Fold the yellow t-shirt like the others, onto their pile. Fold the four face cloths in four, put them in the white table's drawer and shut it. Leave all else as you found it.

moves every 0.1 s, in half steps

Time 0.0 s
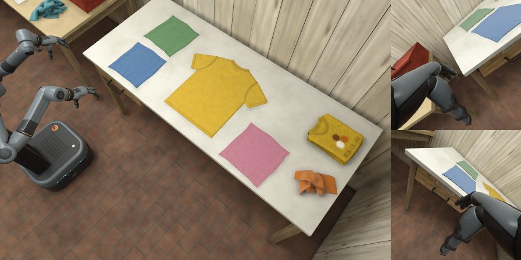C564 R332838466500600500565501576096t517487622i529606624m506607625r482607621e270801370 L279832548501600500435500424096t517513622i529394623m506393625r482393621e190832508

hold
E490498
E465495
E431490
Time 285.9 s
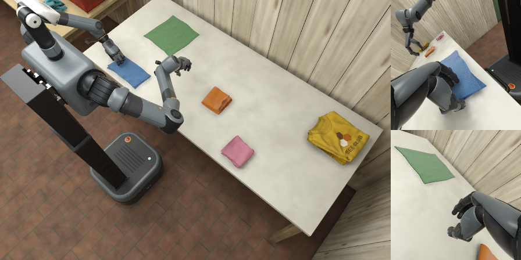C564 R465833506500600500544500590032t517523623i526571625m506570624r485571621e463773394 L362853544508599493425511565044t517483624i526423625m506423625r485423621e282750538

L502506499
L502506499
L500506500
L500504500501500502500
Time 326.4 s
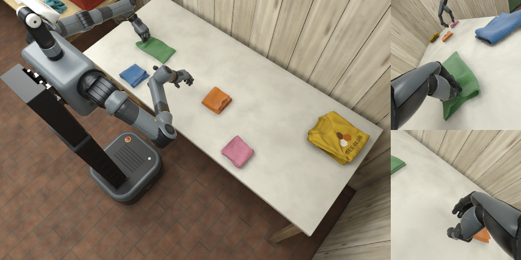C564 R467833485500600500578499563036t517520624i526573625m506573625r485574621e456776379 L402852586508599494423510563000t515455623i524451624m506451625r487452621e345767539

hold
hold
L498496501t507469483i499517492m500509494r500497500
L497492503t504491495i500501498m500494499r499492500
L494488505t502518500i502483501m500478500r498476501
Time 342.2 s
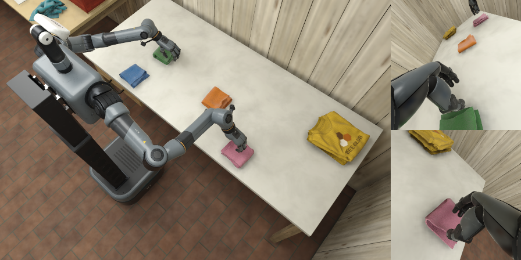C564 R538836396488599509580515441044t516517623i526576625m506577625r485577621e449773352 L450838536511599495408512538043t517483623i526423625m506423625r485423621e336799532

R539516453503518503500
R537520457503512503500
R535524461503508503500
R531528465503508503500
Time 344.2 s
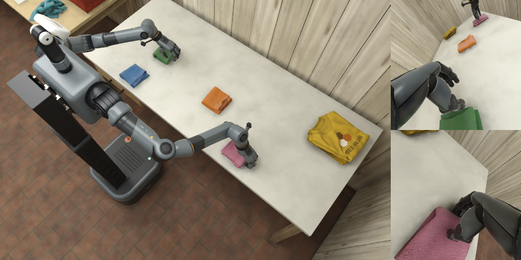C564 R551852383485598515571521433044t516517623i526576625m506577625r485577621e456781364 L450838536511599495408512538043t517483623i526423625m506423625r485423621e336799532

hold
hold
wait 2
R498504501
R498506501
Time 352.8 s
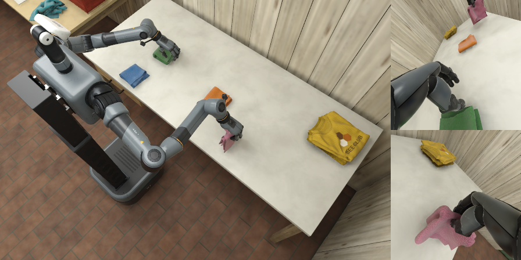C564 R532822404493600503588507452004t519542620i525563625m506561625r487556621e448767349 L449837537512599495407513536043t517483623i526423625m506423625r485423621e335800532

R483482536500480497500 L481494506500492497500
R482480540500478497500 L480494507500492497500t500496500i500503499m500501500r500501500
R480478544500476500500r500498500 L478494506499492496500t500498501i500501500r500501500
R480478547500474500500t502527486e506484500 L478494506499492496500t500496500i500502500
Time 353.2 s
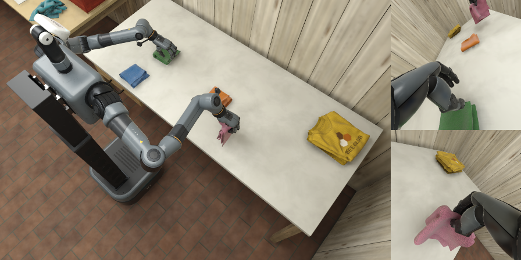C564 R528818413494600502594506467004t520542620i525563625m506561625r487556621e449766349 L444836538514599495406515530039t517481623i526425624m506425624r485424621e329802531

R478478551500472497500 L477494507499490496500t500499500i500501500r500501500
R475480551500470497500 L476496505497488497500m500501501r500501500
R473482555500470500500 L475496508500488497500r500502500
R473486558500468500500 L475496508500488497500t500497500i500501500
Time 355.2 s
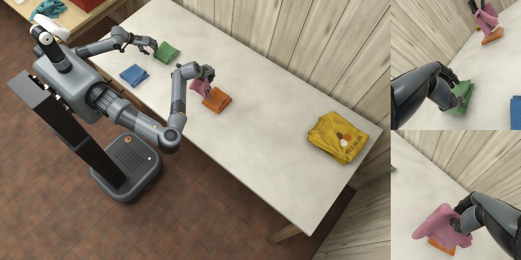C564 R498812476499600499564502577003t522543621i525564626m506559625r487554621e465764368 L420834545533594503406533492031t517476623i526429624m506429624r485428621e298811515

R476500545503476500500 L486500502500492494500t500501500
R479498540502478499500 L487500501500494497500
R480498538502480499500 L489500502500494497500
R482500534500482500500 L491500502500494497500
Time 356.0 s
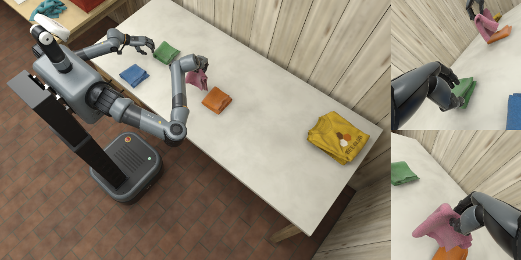C564 R491812490501600500543500590003t523543621i525564626m506559625r487553621e468770378 L416834546537593506408538486031t517477623i526430624m506429624r485429621e294812510

R500498500
hold
L500500500
hold
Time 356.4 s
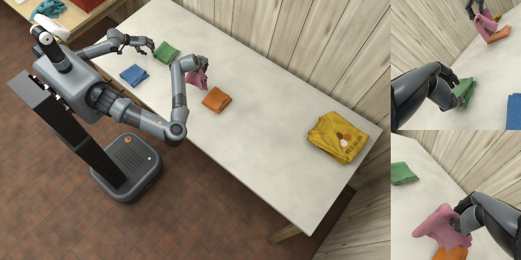C564 R491812490500600500544500590003t523543621i525564626m506559625r487553621e469770378 L416834546537593506408537486031t517477623i526430624m506429624r485429621e294812510

hold
B495500500
B483500500
B468500500
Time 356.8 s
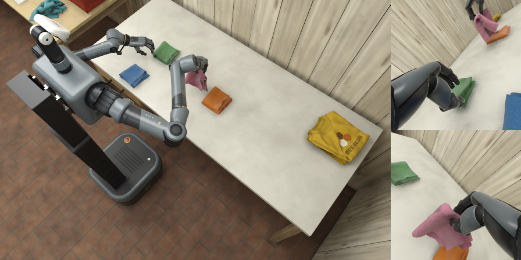C564 R490813488500600500544500590003t523543621i525564626m506559625r487553621e467770375 L415835544537593505408537486031t517477623i526430624m506429624r485429621e292812508

B456500500
B447500500
B441500500
B440500500
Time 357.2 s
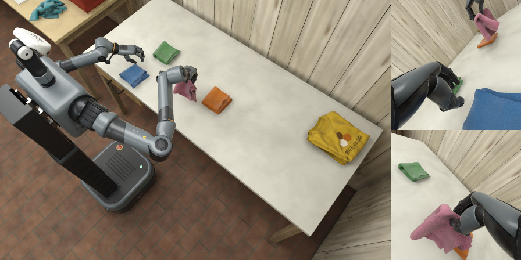C564 R474812471500600500544500590003t523543621i525564626m506559625r487553621e452770359 L400834527537593506408537486031t517477623i526430624m506429624r485429621e277812491

B445500500
B453500500
B465500500
R504504505498498501500 B479500500
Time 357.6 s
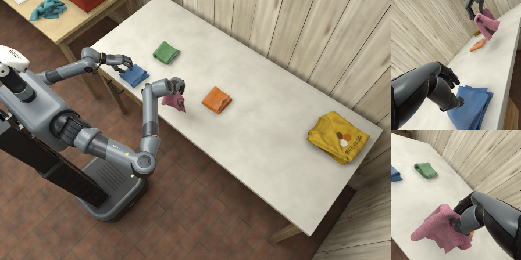C564 R460811455501600500544499590003t523543621i525564626m506559625r487553621e439770344 L386834511537593506408538486031t517477623i526430624m506429624r485429621e264812476

hold
hold
hold
hold
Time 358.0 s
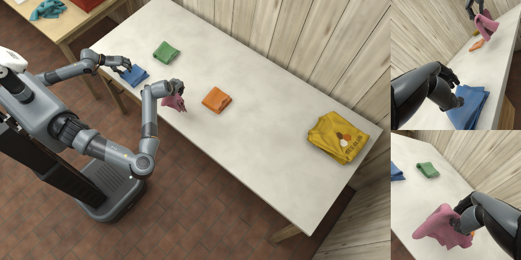C564 R460812455500600499543501590003t523543621i525564626m506559625r487553621e438770342 L386835511537593506408537486031t517477623i526430624m506429624r485429621e263812474

hold
hold
hold
hold
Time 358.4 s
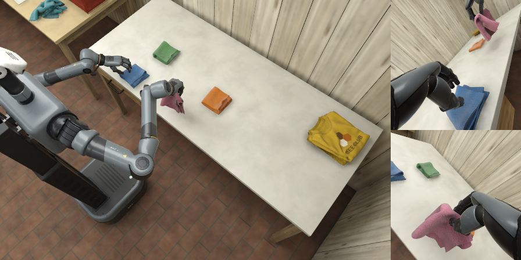C564 R460812454500600500543500590003t523543621i525564626m506559625r487553621e438770342 L385834510537593506408537486031t517477623i526430624m506429624r485429621e263812474

hold
hold
hold
hold
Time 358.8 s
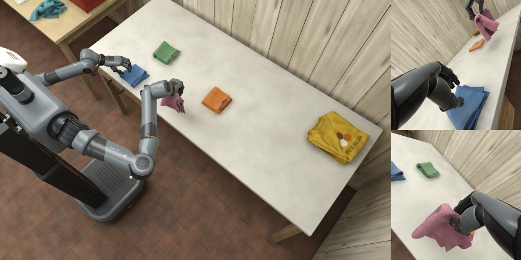C564 R460812454500600500543500590003t523543621i525564626m506559625r487553621e438770342 L385834510537593506408537486031t517477623i526430624m506429624r485429621e263812474

hold
hold
hold
hold
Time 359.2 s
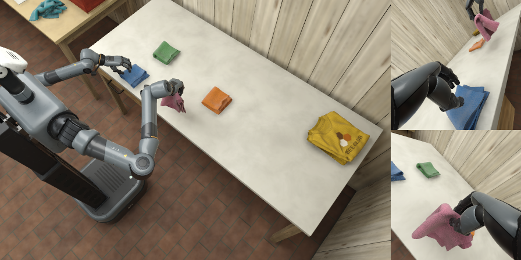C564 R460812454500600500543500590003t523543621i525564626m506559625r487553621e438770342 L385834510537593506408537486031t517477623i526430624m506429624r485429621e263812474

hold
hold
hold
hold
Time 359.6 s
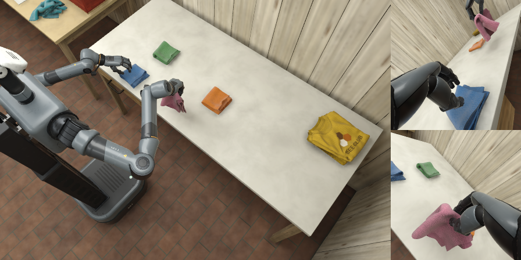C564 R460812454500600500543500590003t523543621i525564626m506559625r487553621e438770342 L385834510537593506408537486031t517477623i526430624m506429624r485429621e263812474

L478502490502494496500
L456506480503488492500
L442510473504484489500
L435514471505482488500
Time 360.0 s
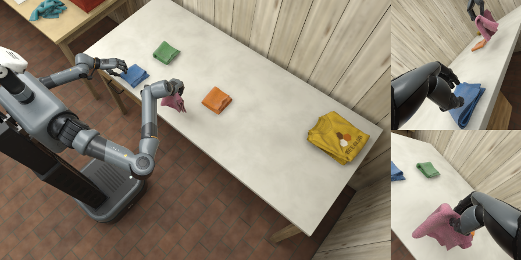C564 R460812454500600500543500590003t523543621i525564626m506559625r487553621e438770342 L378836507541591510412542480031t517477623i526430624m506429624r485429621e255813464

L430524471504478486500
L428530472505476485500
L429536477507476483500
L431542478507474483500
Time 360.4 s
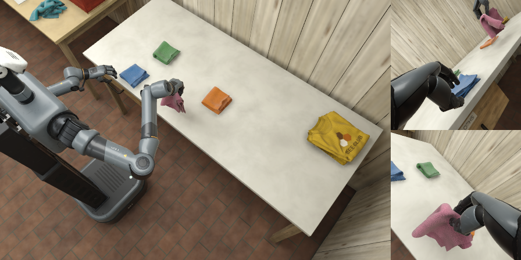C564 R460812454500600500543500590003t523543621i525564626m506559625r487553621e438770343 L363841502548585522422553467031t517477623i526430624m506429624r485429621e245811437

L436550484507472483500
L438558490510470484500
L444568493511468485500
L449576496509468486500
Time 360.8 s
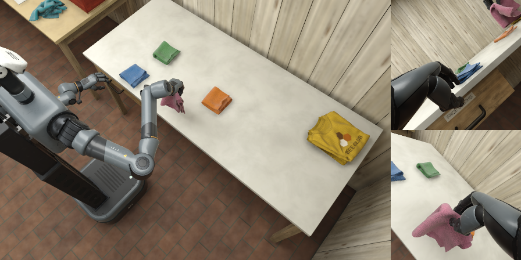C564 R460812454500600500543500590003t523543621i525564626m506559625r487553621e438770343 L349853500552577538438564455031t517477623i526430624m506429624r485429621e248807413

L465574499509472489500
L480572504508476491500
L498564515505482493500
L508556525503488497500
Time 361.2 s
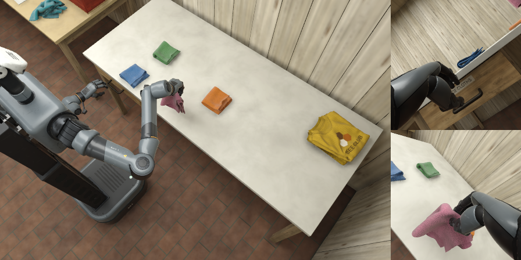C564 R460812454500600500543500590003t523543621i525564626m506559625r487553621e438770342 L344867501550571550451571449031t517477623i526430624m506429624r485429621e260810406

L518546527502492499500
L519538525500494500500
L514522517500496500500
hold
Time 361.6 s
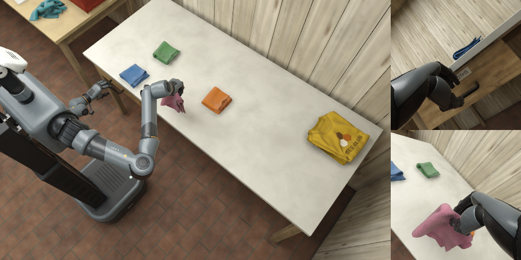C564 R460812454500600500543500590003t523543621i525564626m506559625r487553621e438770342 L348876507548569554454572448031t517477623i526430624m506429624r485429621e267815410

hold
hold
hold
hold
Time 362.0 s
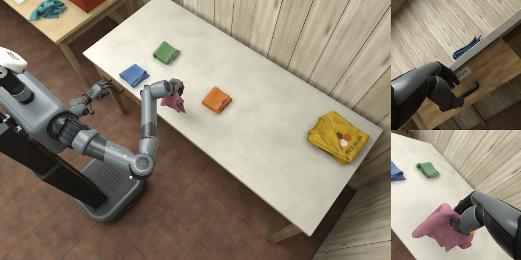C564 R460812454500600500543500590003t523543621i525564626m506559625r487553621e438770342 L348876507547570554455572447031t517477623i526430624m506429624r485429621e267815410

hold
hold
hold
hold
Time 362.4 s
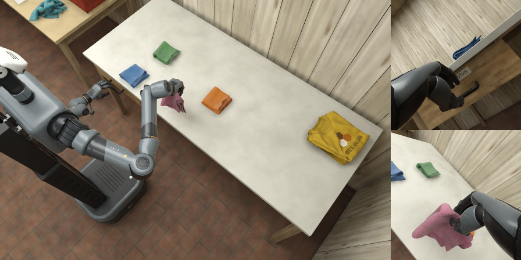C564 R460812454500600500543500590003t523543621i525564626m506559625r487553621e438770342 L348876507547570554454572447031t517477623i526430624m506429624r485429621e267815410

hold
hold
hold
hold
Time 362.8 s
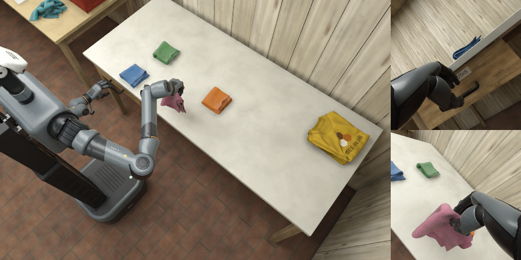C564 R460812454500600500543500590003t523543621i525564626m506559625r487553621e438770342 L348876507547570554454572447031t517477623i526430624m506429624r485429621e267815410

hold
hold
hold
L502506506
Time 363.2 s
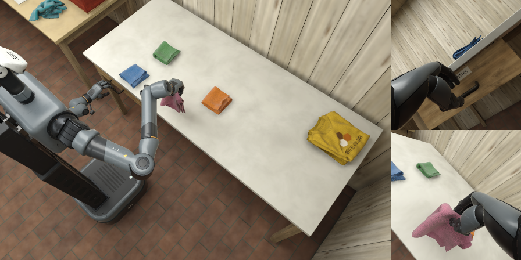C564 R460812454500600500543500590003t523543621i525564626m506559625r487553621e438770342 L348877507547570554454572447031t517477623i526430624m506429624r485429621e267815410

L506514510
L512520514
L513522515
L514522517
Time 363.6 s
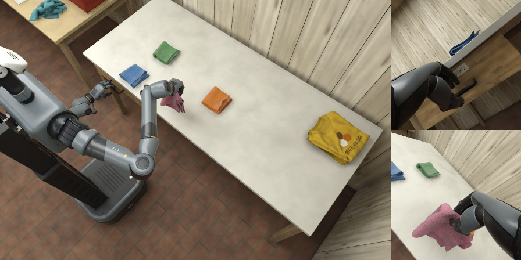C564 R460812454500600500543500590003t523543621i525564626m506559625r487553621e438770342 L350881510547570554455572447031t517477623i526430624m506429624r485429621e270817414

L513522515501498502500
L512520514
L508516512
L504508507
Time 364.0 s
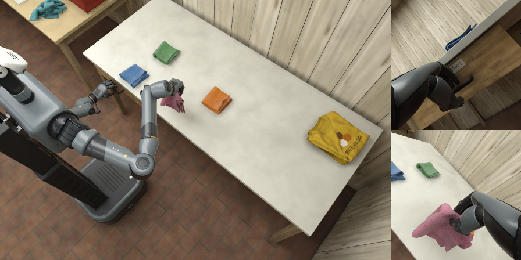C564 R460812454500600500543500590003t523543621i525564626m506559625r487553621e438770342 L353885513547569555455572447031t517477623i526430624m506429624r485429621e273819418

L501502502
hold
Lt500496500i500504500m500505500r500505500
hold
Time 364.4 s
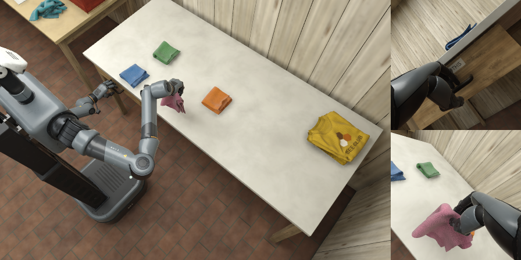C564 R460812454500600500543500590003t523543621i525564626m506559625r487553621e438770342 L353885513546570555454572447028t517476623i525431624m506431624r485431621e274819418

Lt500496500m500505500
Lt500496500i500504500m500505500r500505500
Li500504500m500505500
Lt500497500m500505500r500505500
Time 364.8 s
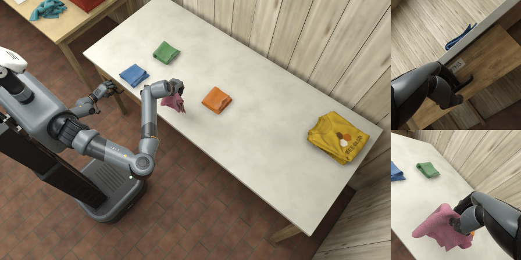C564 R460812454500600500543500590003t523543621i525564626m506559625r487553621e438770342 L353885513546570555454572447019t517472623i525436624m506437624r486436621e274819418

Lt500496500i500504500m500505500r500505500
Lt500496500i500504500m500505500r500505500
Lt500496500i500504500m500500499r500499500
Lt500496500i500504500m500499499
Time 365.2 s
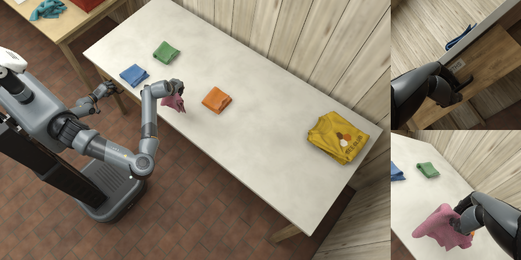C564 R460812454500600500543500590003t523543621i525564626m506559625r487553621e438770342 L353885513547570555454572447010t517467623i525440625m506440625r486439621e274819418

Lt500496500i500501500m500499500
Lt500496500i500499500
Lt500496500m500499500
Lt500496500
Lt500496500
Lt501494497i500505498m500503499r500501500
Lt502480491i499513495m500507497r500503499
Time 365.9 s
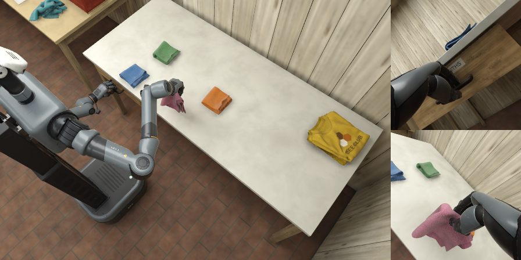C564 R460812454500600500543500590003t523543621i525564626m506559625r487553621e438770342 L353885513546570555454572447006t517462624i525439625m506438624r486437621e274819418

Lt504469483i498520492m500511496r500505498
Lt505467482i498521491m500511496r500506498
hold
Lt506472485
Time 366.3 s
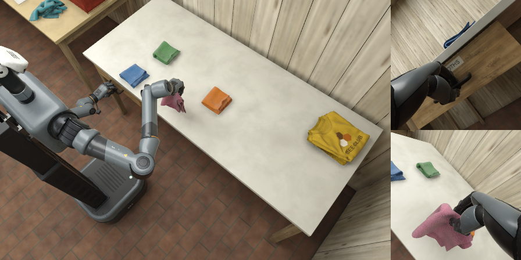C564 R460812455500600499543501590003t523543621i525564626m506559625r487553621e438770342 L353887513546570554454571447000t516455621i524444623m506445623r486441620e274820418

Lr500505499
L499486498t506473485
hold
hold
Lt506472485r500505498
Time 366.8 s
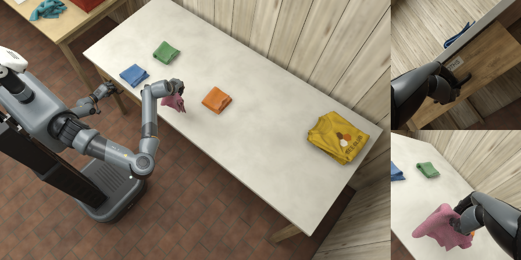C564 R460812455500600499543500590003t523543621i525564626m506559625r487553621e438770342 L353887513546570554454571447000t516455621i524445623m506445622r486442620e274820418

hold
L496486495t505471484m500506497r500504499
L493486492
L488486486
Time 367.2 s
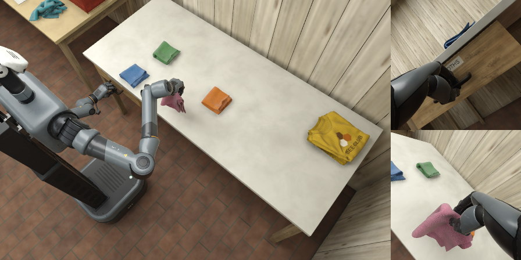C564 R460812455500600499543501590003t523543621i525564626m506559625r487553621e438770342 L353887513546570554454571447000t516455621i524444623m506445622r486442621e274820418

L483486480
L476486473
L471486467
L467486462
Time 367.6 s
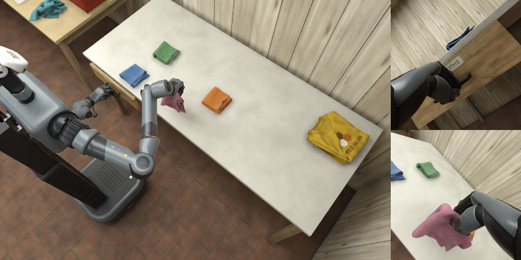C564 R460812455500600499543501590003t523543621i525564626m506559625r487553621e438770342 L348887507546570554454571447000t516455621i524444623m506445622r486442621e270818414

L465486459
L463486458
L461486455
L459486453
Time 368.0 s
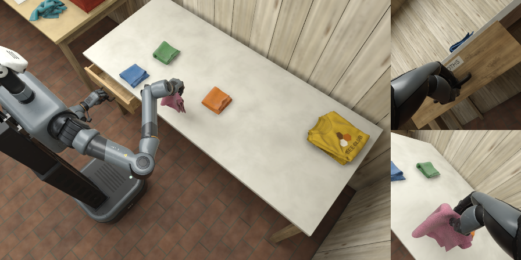C564 R460812455500600499543501590003t523543621i525564626m506559625r487553621e438770342 L340887498546570554454571447000t516455621i524444623m506445622r486442621e265814409

L460486450503500497500
L461486452
L461488452503502497500
L461488452
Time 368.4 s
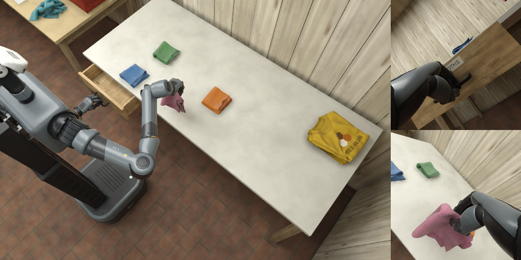C564 R460812455500600499543501590003t523543621i525564626m506559625r487553621e438770343 L332887489547570554454572447000t516455621i524444623m506446622r486442621e259809404

L462488453503500497500
L465488456
L466488458
L469488461503500497500
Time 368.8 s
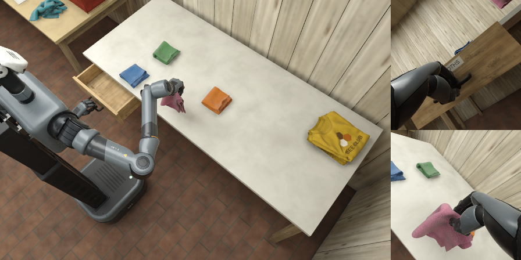C564 R460812455500600499543501590003t523543621i525564626m506559625r487553621e438770343 L325887482547569555455572448000t516455621i524444623m506446622r486442621e255804401

L473490465
L478490472
L483490478
L490490485
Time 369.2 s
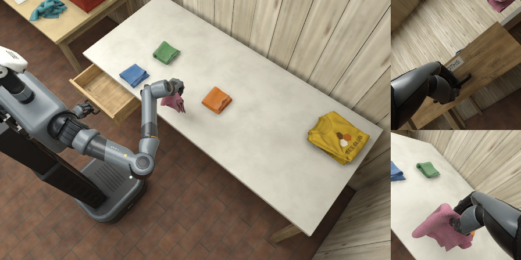C564 R460812454500600499543500590003t523543621i525564626m506559625r487553621e438770342 L320887476548569555456573448000t516454621i524444623m506446622r486442621e253801399

L495490491
hold
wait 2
L496488493
L491488487
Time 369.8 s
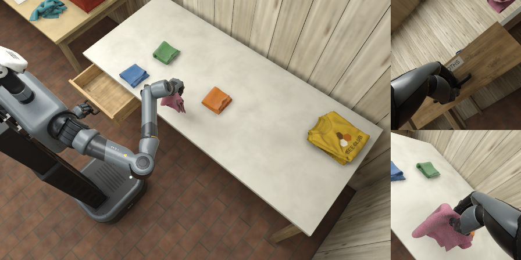C564 R460812455500600499543500590003t523543621i525564626m506559625r487553621e438770342 L320887476548569555456573448000t516454621i524444623m506446622r486442621e252801399

L486490481
L481490475
L477488470
L475488469
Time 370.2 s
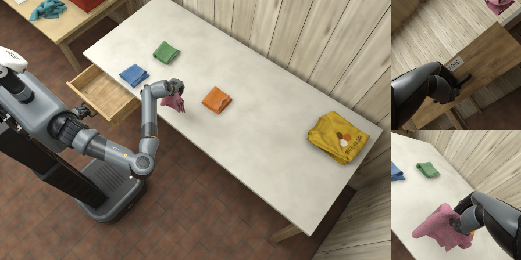C564 R460812454500600499543500590003t523543621i525564626m506559625r487553621e438770342 L316887471547569555455573448000t516454621i524444623m506446622r486442621e251799397

L478490472
L482490476
L488488484
L494488490
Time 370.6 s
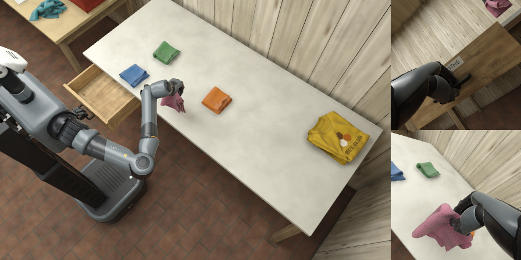C564 R460812454500600499543500590003t523543621i525564626m506559625r487553621e438770342 L313887467548569555455573448000t516454621i524444623m506446622r486442621e249797396

hold
hold
L499498498500500500500
hold
Li499517492r500504498
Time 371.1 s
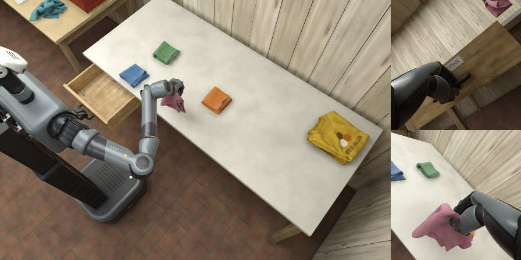C564 R460812454500600500543500590003t523543621i525564626m506559625r487553621e438770342 L313888467548569555455573448000t516453620i524445623m506446622r487443620e249797396

hold
L500500500
Lr500503499
hold
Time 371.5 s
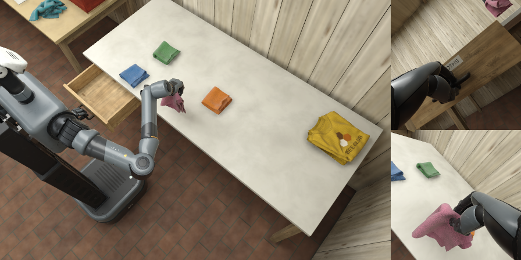C564 R460812454500600500543500590003t523543621i525564626m506559625r487553621e438770342 L313888468548569555456573448000t516452620i524445623m506446622r487444620e250797397

Lt506475485i499516493
L500500500
Lt505476485m500505498r500503499
hold
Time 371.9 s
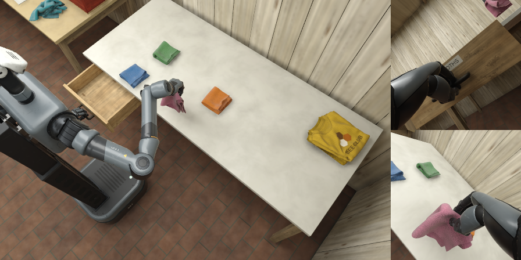C564 R460812454500600500543500590003t523543621i525564626m506559625r487553621e438770342 L313888468548569555456573448000t516451620i524445623m506445623r487445620e250798397

Lt505477485i499515493m500505498
Lt504482488i499512495m500504498
Lt500495496i500503499m500501500r500501500
Lt498503499i500496501m500497501r500499500
